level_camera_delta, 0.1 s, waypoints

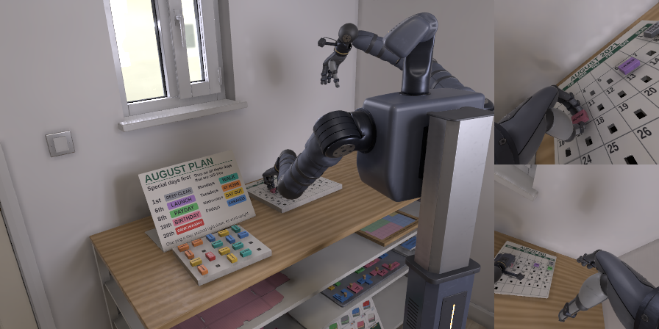R 334 228 1572, 0 100 0, -29 0 96, 96, tips 15 -12 123, 21 106 124, 4 106 125, -13 107 122, -28 104 102. L 85 705 1592, -4 100 6, 59 7 -81, 17, tips 15 -30 124, 24 -62 125, 6 -62 125, -10 -43 56, -22 -42 51. Base. Camera 745, -2 34 94, 100 6 0

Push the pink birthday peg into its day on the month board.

R499500501 L500501500500502500484t500497499i500502499m500502499r500501501l501501500
